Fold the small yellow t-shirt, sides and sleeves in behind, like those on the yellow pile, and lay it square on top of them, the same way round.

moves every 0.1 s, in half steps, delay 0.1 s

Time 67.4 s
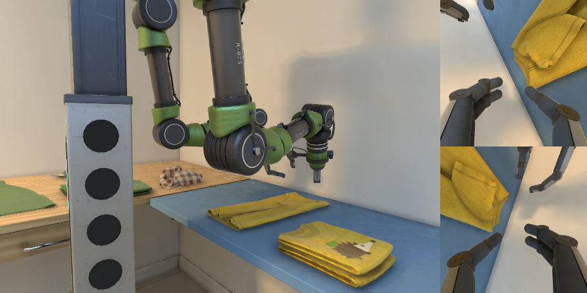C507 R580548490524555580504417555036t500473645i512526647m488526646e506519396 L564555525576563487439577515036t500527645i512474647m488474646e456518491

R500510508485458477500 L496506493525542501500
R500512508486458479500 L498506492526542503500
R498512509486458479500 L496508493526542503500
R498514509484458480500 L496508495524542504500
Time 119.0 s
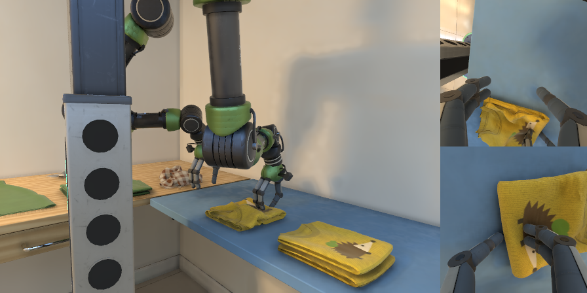C507 R538578485479597485420475445032t500475645i512524647m488523647e504518404 L486562500500600500565501576076t500547646i512455647m488454647e389501482

R498504499t500505500i500495500m500495500
Rt500505500i500495500m500494500
Rt500505500i500495500m500494500
R499502498t500505500i500495500m500494500
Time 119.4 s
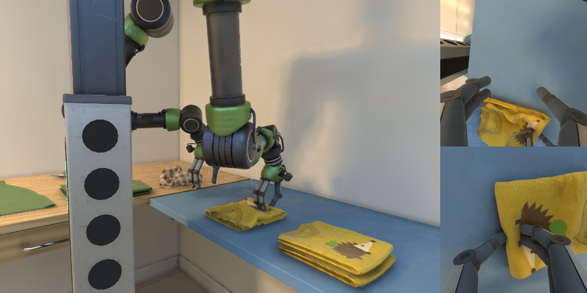C507 R538579485479597485420474445019t500481645i512518647m488518647e504518404 L486562500500600500565501576076t500547646i512455647m488454647e389501482

R499504498t500505500i500494500m500494499
Rt500505500i500494500m500493499
Rt500505500i500494500m500493499
R499504496t500505500i500493499m500496499
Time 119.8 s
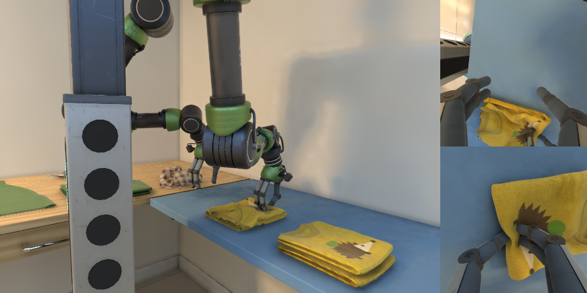C507 R538579485479597485420474445010t500486646i512512647m488514647e504518404 L486562500500600500565501576076t500547646i512455647m488454647e389501482

Rt500506500i500493499m500498499 L500500500
Rt500501499i500493499
Rt500500499i500492499
Rt500506497i500494497m500494498
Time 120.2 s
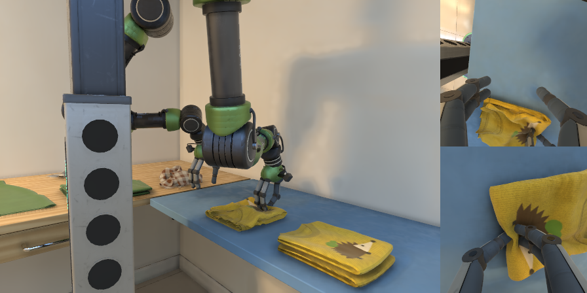C507 R538579485479597485420474445006t500489646i512509648m488514647e504518404 L486562500500600500565501576076t500547646i512455647m488454647e389501482

Rt500513495i500491495m500490496
Rt500518492i500487493m500486494
Rm500487495
R501506498
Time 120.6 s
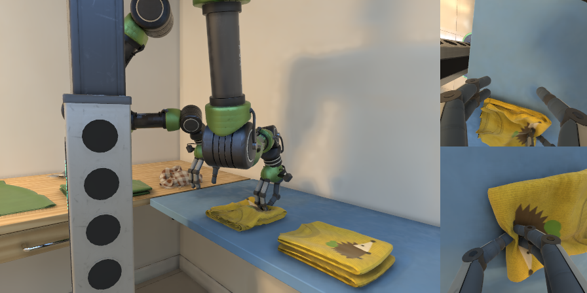C507 R538579485479597485420474445000t500493644i512508647m488512646e504518404 L486562500500600500565501576076t500547646i512455647m488454647e389501482

Rt500513494
hold
hold
hold
hold
hold
hold
hold
hold
hold
hold
hold
hold
hold
hold
R502504499
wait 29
R499504498 L499498498
R499496498e499490498 L499490498e499488502
R499482498e499476498 L499476498e498476501
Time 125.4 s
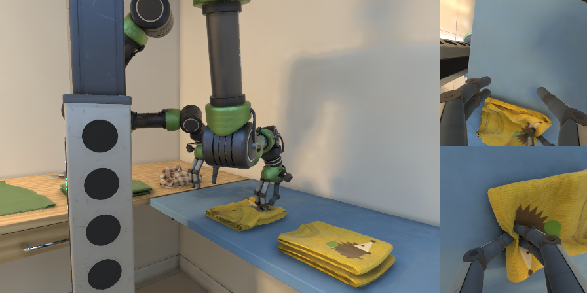C507 R538579485479597485420474445000t500493644i512508647m488512646e504518404 L486562500500600500565501576076t500547646i512455647m488454647e389501482

R501464498e499460498 L502460499e500460500
R499448498e499450498 L502446499e500450500
R499432498e499444498 L499432498e498444501
R499432498e500444500 L499434498e498442501
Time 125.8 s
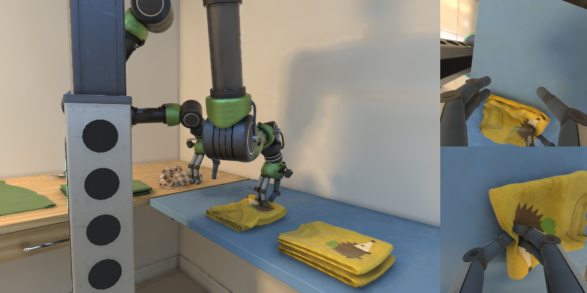C507 R538575485479597485420474445000t500493644i512508647m488511646e504513404 L486557501500600500565501576076t500547646i512455647m488454647e389496482

R499436498e500444500 L499438498e498442501
R499442498e500444500 L499444498e498442501
R500440500e500444500 L499442498e498442501
R500442500e500444500 L499442498e498442501
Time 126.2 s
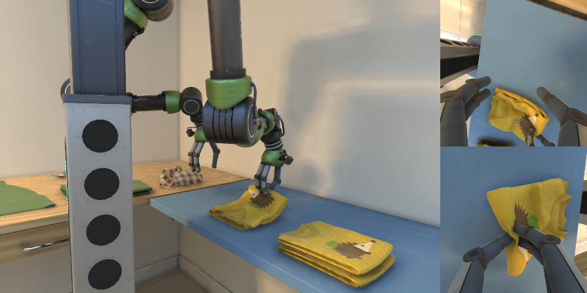C507 R538564485479597485420474445000t500493644i512508647m488511646e504503404 L486546500500600500565500576076t500547646i512455647m488454647e389487482

R499444498e500444500 L499444498e498442501
R499442498e500444500 L499442498e498442501
R499444498e500444500 L499444498e498442501
R499442498e500444500 L499442498e498442501
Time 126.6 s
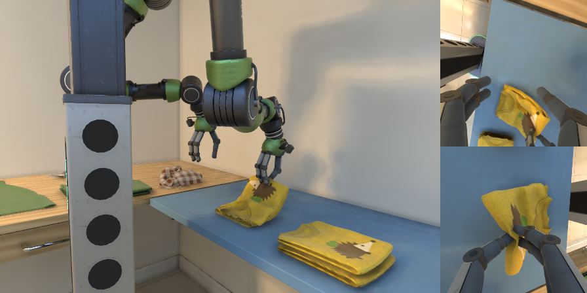C507 R538555485479597485420474445000t500493644i512508647m488511646e504494404 L486537500500600500565500576076t500547646i512455647m488454647e389477482

R499448498e500444500 L499448498e500442500
R499456498e500444500 L499458498e500444500
R499472498 L499474498
L499486498
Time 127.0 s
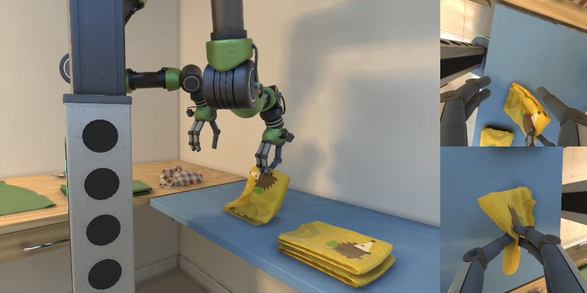C507 R538546485479597485420474445000t500493644i512507647m488511646e504485404 L486529500500600500565501576076t500547646i512455647m488454647e389468482

hold
hold
hold
hold
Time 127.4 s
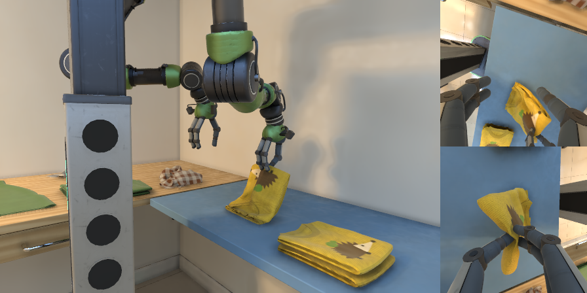C507 R538545485479597485420474445000t500493644i512507647m488511646e504483404 L486527500500600500565501576076t500547646i512455647m488454647e389466482

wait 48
R499496498
R497494497
R497490497
R495486495500502500500
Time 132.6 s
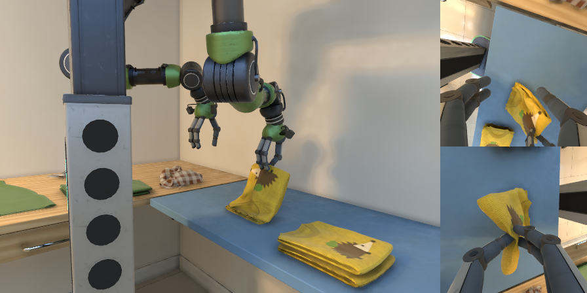C507 R538544485479597485420474445000t500493644i512507647m488511646e504483404 L486527500500600500565501576076t500547646i512455647m488454647e389466482

R495480495
R493476496500504500500
R492474494500504500500
R492470494500504500500
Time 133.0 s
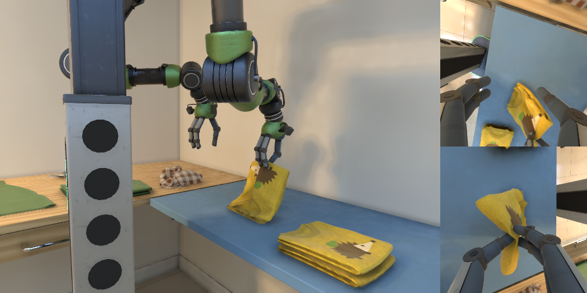C507 R537541485479597485420474447000t500493644i512507647m488511646e503483403 L486527500500600500565501576076t500547646i512455647m488454647e389466482

R492468492500504500500
R491466490500506500500
R490464488500506500500
R488462487500506500500
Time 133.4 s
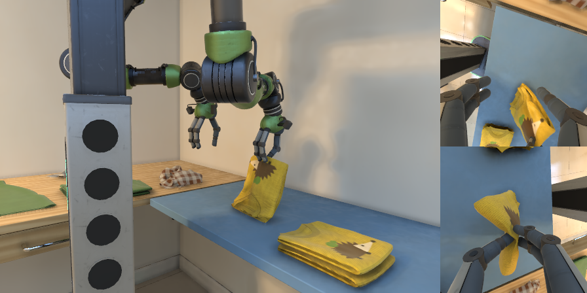C507 R536536484478597486418474449000t500493644i512507647m488511646e503483402 L486527500500600500565501576076t500547646i512455647m488454647e389466482

R487464485500506500500
R487468485500508500500
R489472482501510502500
R491476482501512502500
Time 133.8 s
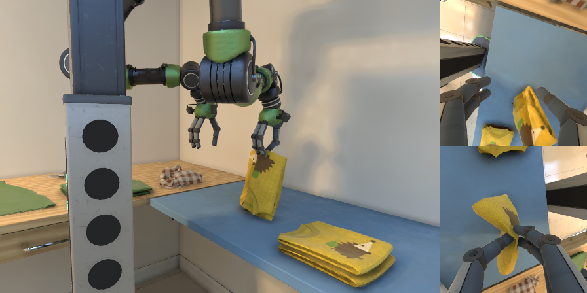C507 R534531482478597487416474452000t500493644i512507647m488511646e502483401 L486527500500600500565501576076t500547646i512455647m488454647e389466482

R492482477500518500500
R492486473500526500500
R493488467498532501500
R494488464500536500500
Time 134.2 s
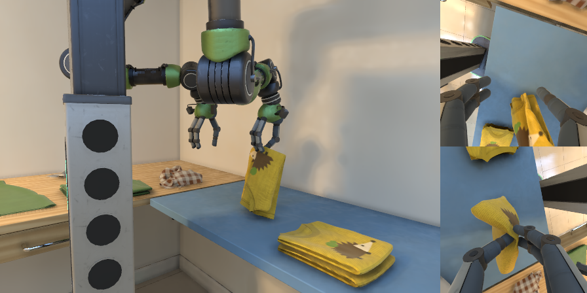C507 R533528478476597490412474461000t500493644i512507647m488511646e501484398 L486527500500600500565501576076t500547646i512455647m488454647e389466482

R494490458500536500500
R497490453500536500500
R499490451500536500500
R500492448498536501500
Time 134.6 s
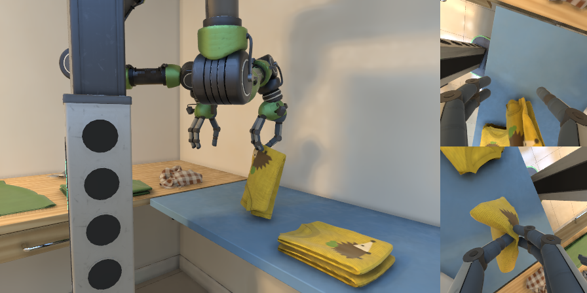C507 R532527472475597495406474480000t500493644i512507647m488511646e499484393 L486527500500600500565501576076t500547646i512455647m488454647e389466482

R502492448498538501500
R502494449500536500500
R501496452500536500500
R502498456500536500500
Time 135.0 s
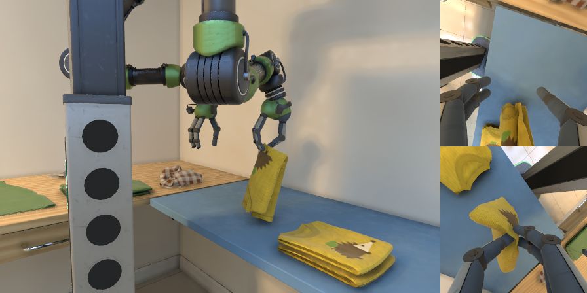C507 R532525464474597500403474499000t500493644i512507647m488511646e497484387 L486527500500600500565501576076t500547646i512455647m488454647e389466482

R503498458500536500500
R503498460500534500500
R504500462498532501500
R502500464498532501500
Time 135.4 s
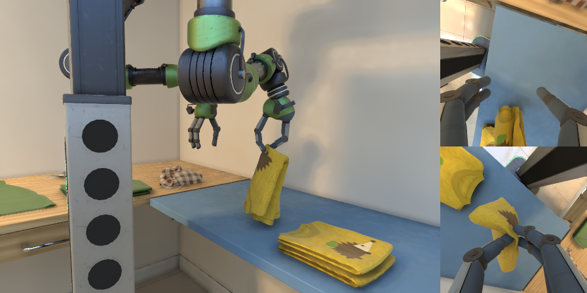C507 R533525458474597505405474518000t500493644i512507647m488511646e494484382 L486527500500600500565501576076t500547646i512455647m488454647e389466482

R503502466499532502500
R503502466501532502500
R503502466501532502500
R503502466500532500500
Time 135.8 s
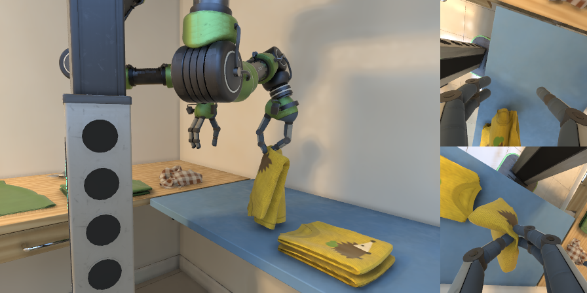C507 R533526452475596510410473535000t500493644i512507647m488511646e492484379 L486527500500600500565501576076t500547646i512455647m488454647e389466482

R505502465500532500500
R505502467500532500500
R507502467500532500500
R507502467500532500500
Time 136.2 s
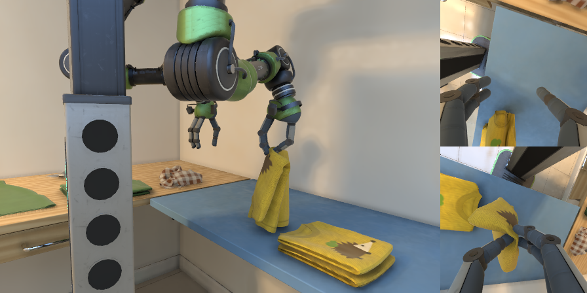C507 R534526447477596514418473550000t500493644i512507647m488511646e490483376 L486527500500600500565501576076t500547646i512455647m488454647e389466482

R509502466501530502500
R512502468501524502500
R514502469501520502500
R515502473500516500500
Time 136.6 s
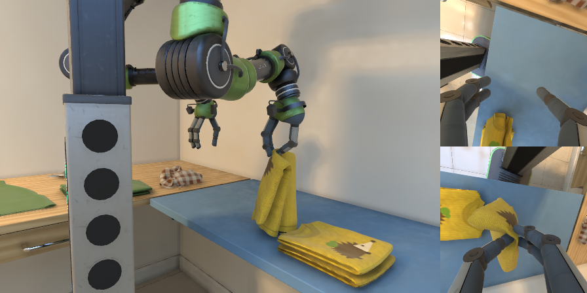C507 R536526442478596518427472563000t500493644i512507647m488511646e487483373 L486527500500600500565501576076t500547646i512455647m488454647e389466482

R516502477500514500500
R519504478500512500500
R518504482500510500500
R516504483500510500500
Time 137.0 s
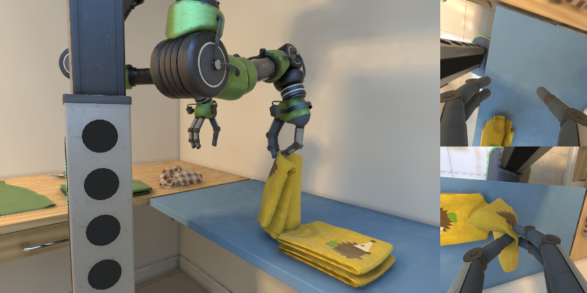C507 R539527438480596520432472568000t500493644i512507647m488511646e485482373 L486527500500600500565501576076t500547646i512455647m488454647e389466482

R513502486502508499500
R511500489502508499500
R510500491
R507500494500504500500
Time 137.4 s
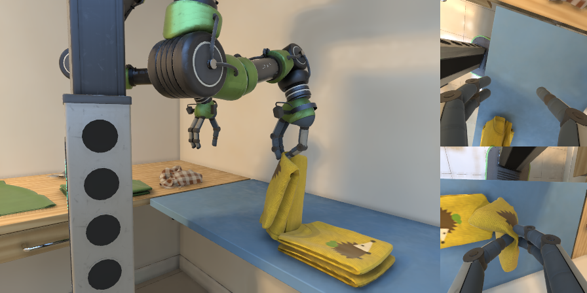C507 R541527436481596522436471571000t500493644i512507647m488511646e484482373 L486527500500600500565501576076t500547646i512455647m488454647e389466482

hold
R501500498
hold
hold
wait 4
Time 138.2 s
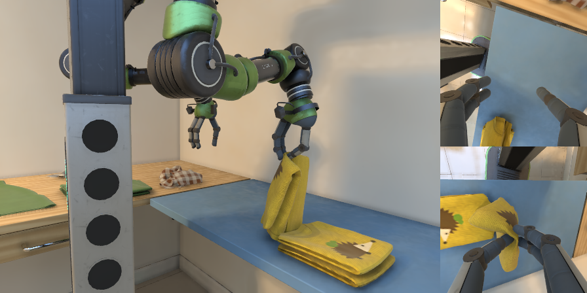C507 R542528436481596522437471572000t500493644i512507647m488511646e484482373 L486527500500600500565501576076t500547646i512455647m488454647e389466482

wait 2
R501500498
R503500495501502502500
R506500492
R510502491503502503500
R511502489503502503500
R515504486503504503500
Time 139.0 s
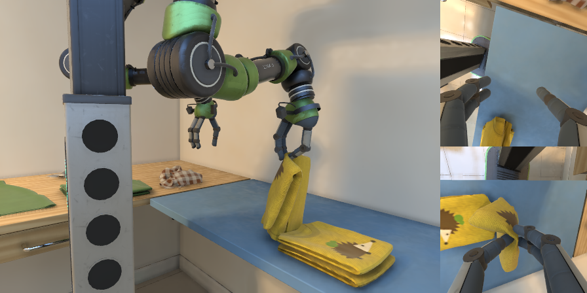C507 R543528435480595522437470572000t500493644i512507647m488511646e484482374 L486527500500600500565501576076t500547646i512455647m488454647e389466482

R515504481
R519506478501506504500
R520506476503506503500
R524508475504506505500
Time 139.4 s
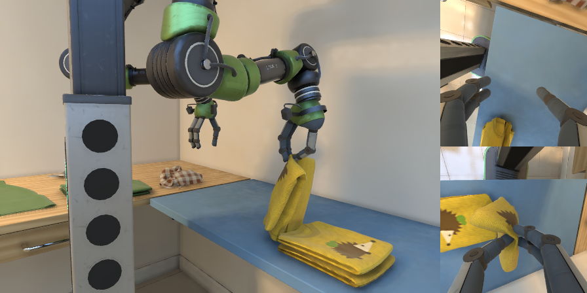C507 R545529432479595524439468573000t500493644i512507647m488511646e483482375 L486527500500600500565501576076t500547646i512455647m488454647e389466482

R526510474504506505500
R527514472504506505500
R527514472504506505500
R527514472504508505500
